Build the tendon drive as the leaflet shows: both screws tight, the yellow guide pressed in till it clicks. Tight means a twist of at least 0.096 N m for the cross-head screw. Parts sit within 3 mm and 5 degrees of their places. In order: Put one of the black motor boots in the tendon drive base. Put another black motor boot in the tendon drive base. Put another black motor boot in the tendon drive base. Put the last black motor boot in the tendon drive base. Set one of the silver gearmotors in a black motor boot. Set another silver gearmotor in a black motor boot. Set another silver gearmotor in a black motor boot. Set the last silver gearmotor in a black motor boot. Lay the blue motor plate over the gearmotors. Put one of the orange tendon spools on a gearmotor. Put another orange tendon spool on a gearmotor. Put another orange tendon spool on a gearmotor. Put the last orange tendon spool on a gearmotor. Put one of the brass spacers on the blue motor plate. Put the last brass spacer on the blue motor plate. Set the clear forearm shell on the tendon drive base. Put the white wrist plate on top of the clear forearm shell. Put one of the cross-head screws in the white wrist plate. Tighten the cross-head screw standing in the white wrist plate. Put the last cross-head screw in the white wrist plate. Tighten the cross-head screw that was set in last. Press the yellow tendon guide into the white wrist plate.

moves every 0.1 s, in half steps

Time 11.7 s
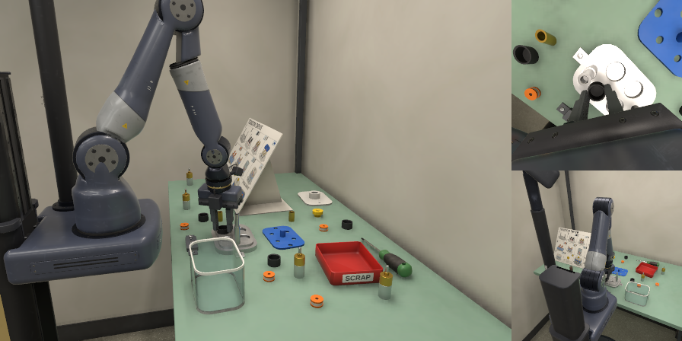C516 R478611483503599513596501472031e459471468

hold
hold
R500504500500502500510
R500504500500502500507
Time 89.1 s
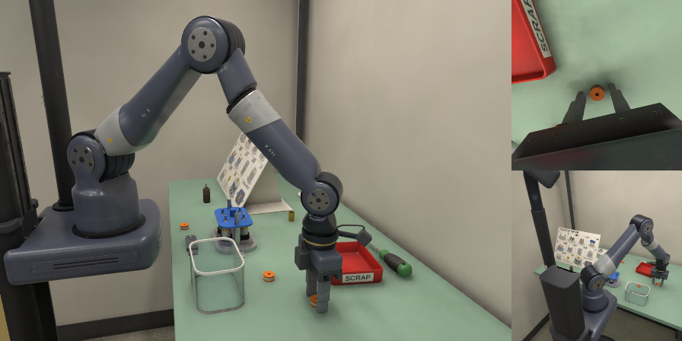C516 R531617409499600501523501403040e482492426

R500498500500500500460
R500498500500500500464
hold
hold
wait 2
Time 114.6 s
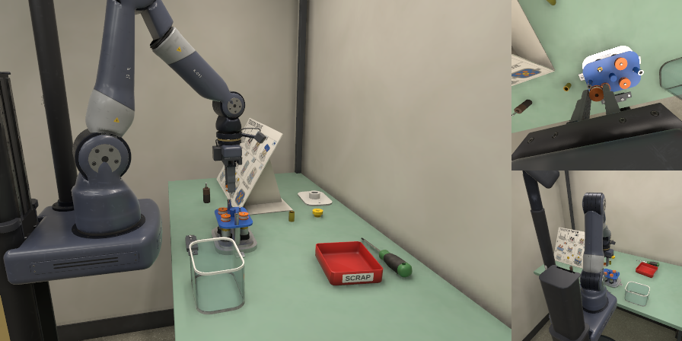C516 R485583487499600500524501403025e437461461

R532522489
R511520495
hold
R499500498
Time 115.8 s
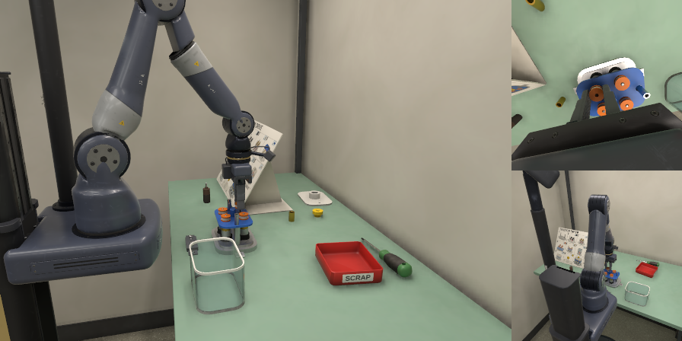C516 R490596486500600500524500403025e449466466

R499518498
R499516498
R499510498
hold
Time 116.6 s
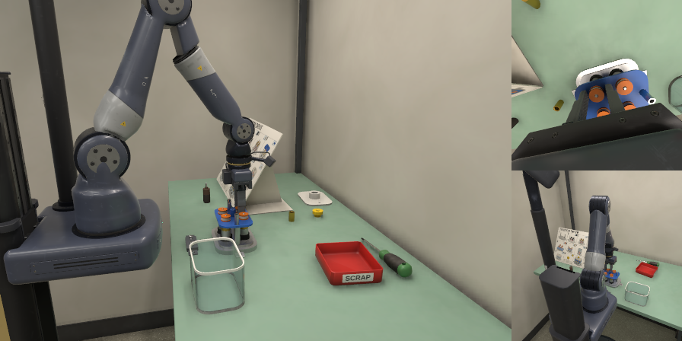C516 R490599486500600500524500403032e452467468

hold
R500486500
R502458501
R521450515
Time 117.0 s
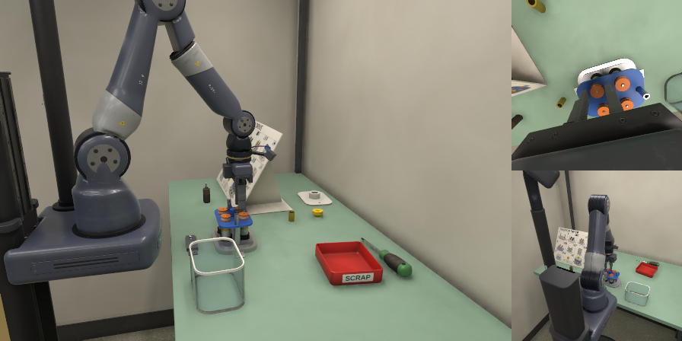C516 R491593487500600500524500403032e449465466

R549470535
R574498551500500500506
R581518555
R583526556
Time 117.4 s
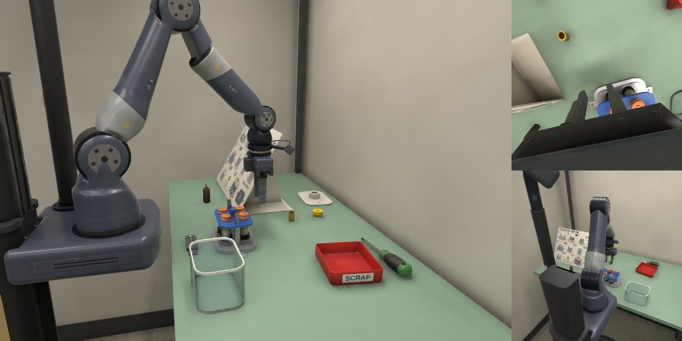C516 R506594497499600500524500403038e456470471

R581528555
R579528555
R577526554
R568524546501502498500
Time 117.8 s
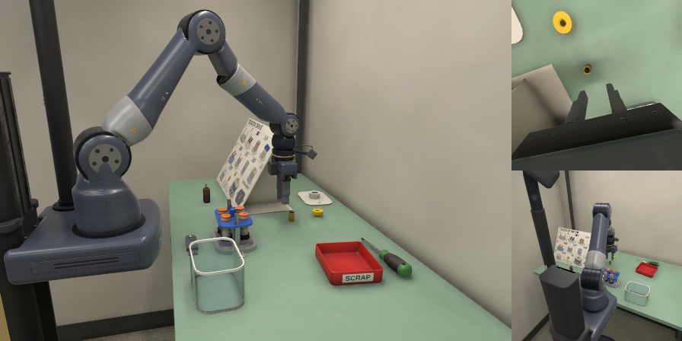C516 R524600510499600500524500403038e469481479

R550518532
R527508517
R512502507
hold
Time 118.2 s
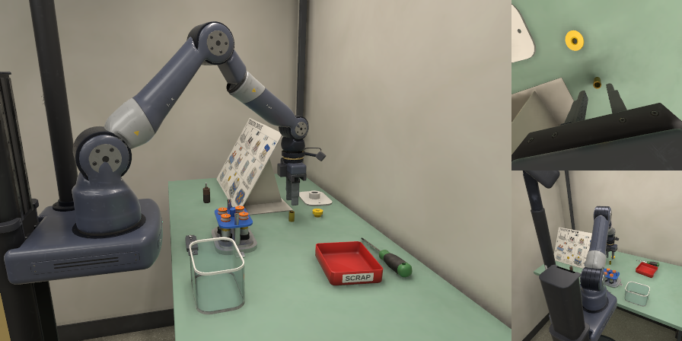C516 R529602513500600500523500403038e474487482

hold
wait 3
R497496497
hold
R498498499
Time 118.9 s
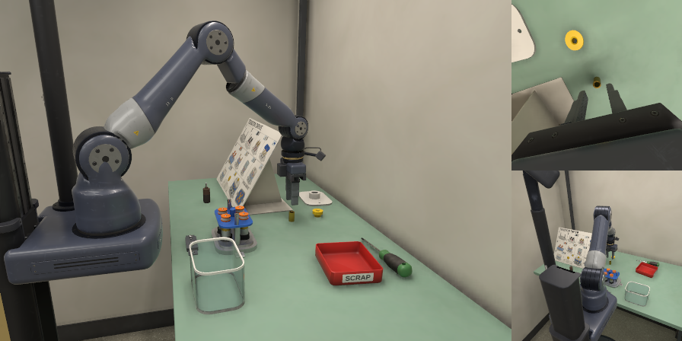C516 R529602513500600500523500403038e473487482

hold
hold
R499518498
R499538496501500502500
R497544497
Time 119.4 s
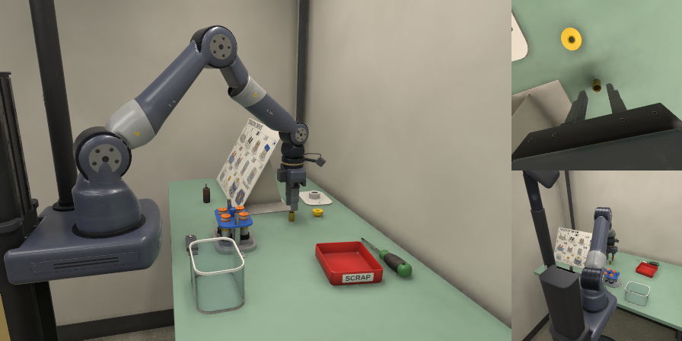C516 R529607513499600500523500403038e475489483

R498538499
R498534499
R499526498
R499514498
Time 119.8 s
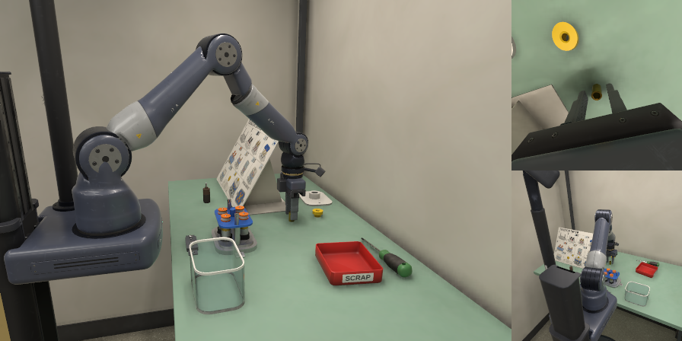C516 R529614513499600500523500403038e478494485

hold
hold
R498498499500500500462
hold
hold
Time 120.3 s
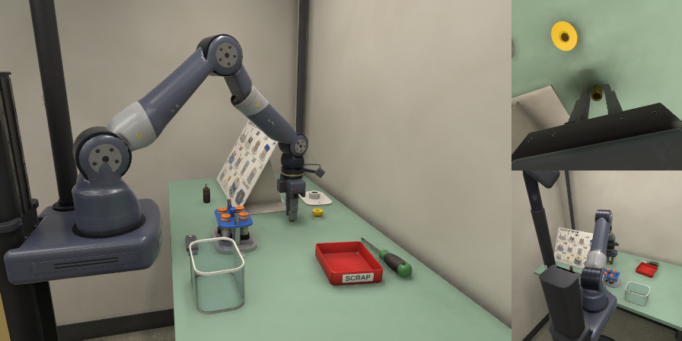C516 R529615513499600500523500403025e479494485

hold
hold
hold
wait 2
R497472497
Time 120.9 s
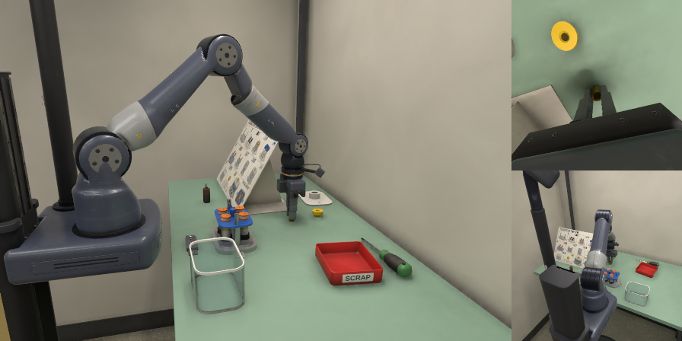C516 R529615513499600500523500403017e478494485

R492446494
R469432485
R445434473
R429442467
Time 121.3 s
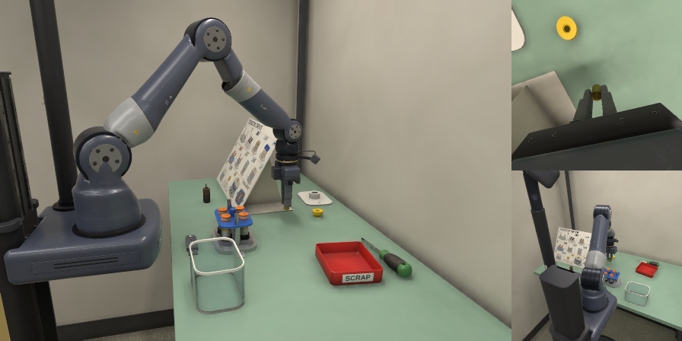C516 R523602510500600500523500403018e470483481

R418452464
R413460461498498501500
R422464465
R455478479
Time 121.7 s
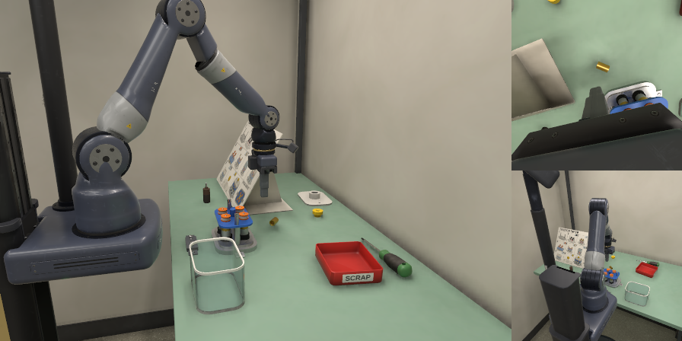C516 R505593503500600500524500403000e456471474

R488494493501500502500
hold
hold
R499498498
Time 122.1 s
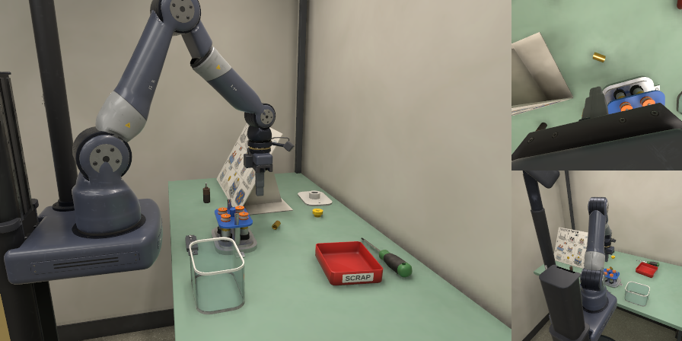C516 R504592502499600500524500403000e455470473

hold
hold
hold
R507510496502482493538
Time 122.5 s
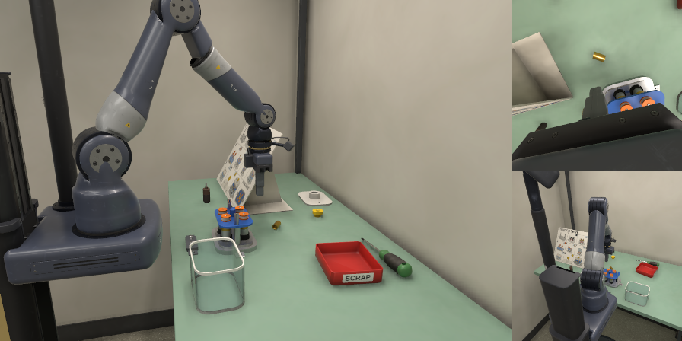C516 R504592502499600500524500403000e455470473

R517520493505462486500
R525526491508448483500
R527530493510440483500
R529532492514438482500
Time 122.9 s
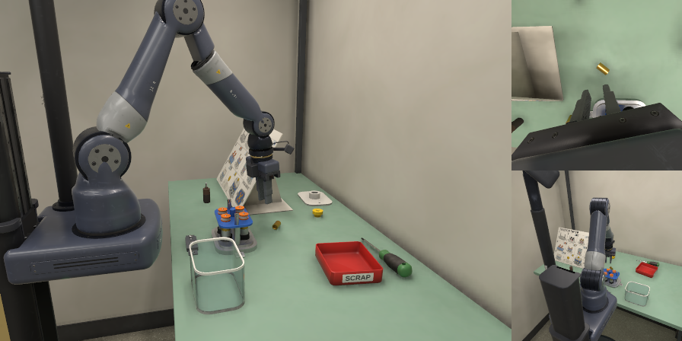C516 R509598501509599507557501418030e458472473

R527530493516438481500
R525528493516438483500
R523528494515442488500
R517520495512456493500
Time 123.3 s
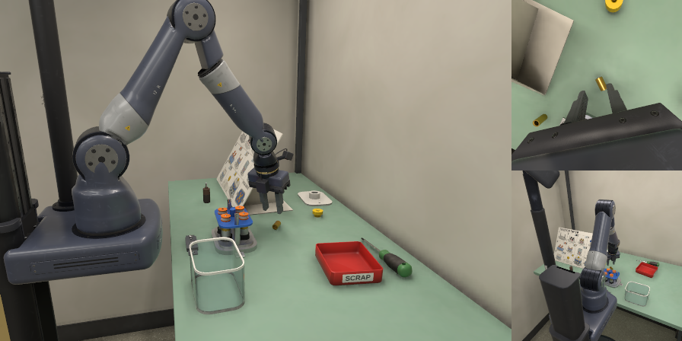C516 R514604500513597522585501447038e466476469

R510512497509470494500
hold
R499500498502496499500
hold
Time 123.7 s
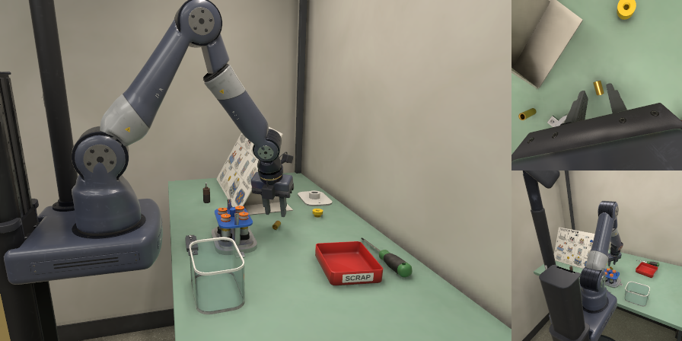C516 R516606500512595530593501463038e469477468

hold
R499516498
R499532498498500501500
R499536498
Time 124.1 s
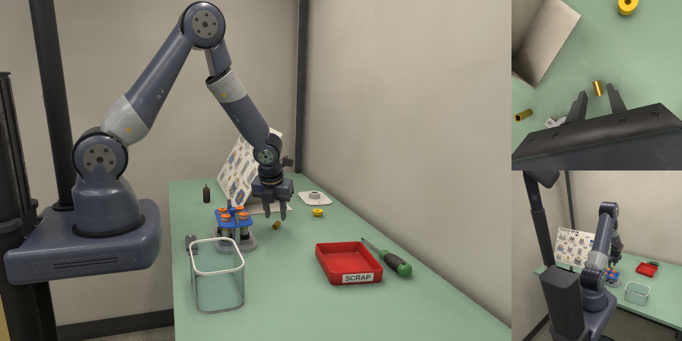C516 R516610499511595530593501463038e471480469

R499530498
R499524498
R499522498
R499512498
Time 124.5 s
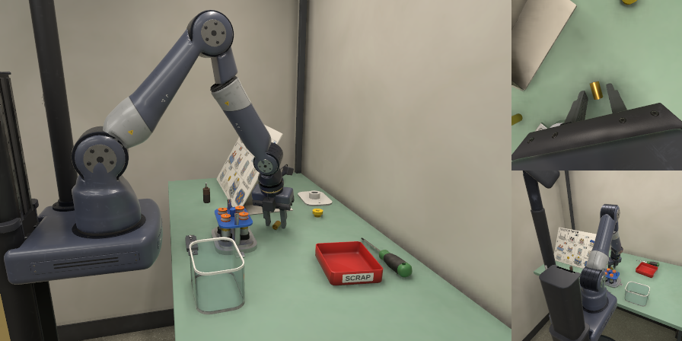C516 R516616499511595530593501463038e475484470

hold
hold
R498498499500500500462
hold
hold
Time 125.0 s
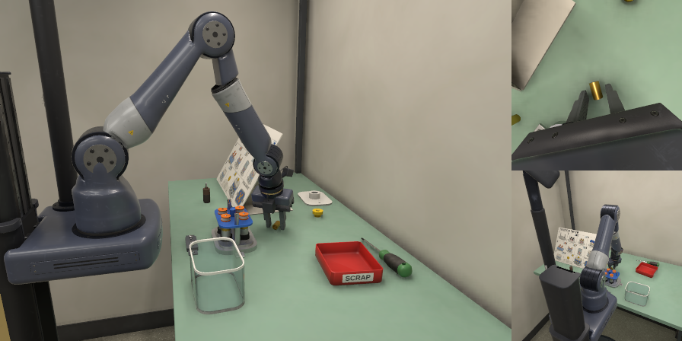C516 R516616499511595529593501463029e476484470

hold
hold
hold
hold
hold
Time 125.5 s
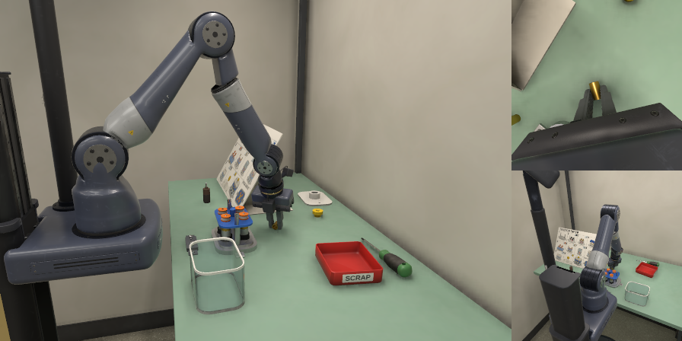C516 R516616499511595529593501463017e475484470

R499474498498500501500
R499450498494500502500
R497456495483500507500
R495478491472500512500
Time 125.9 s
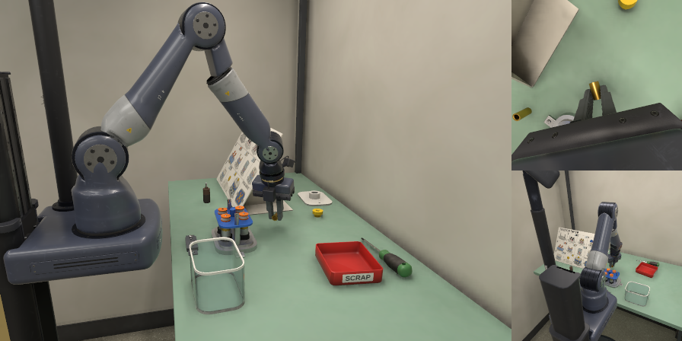C516 R516609499508597521593501463017e470479470

R500490485466500513500
R501494481464500514500
R502498477464502514500
R505500474464502514500
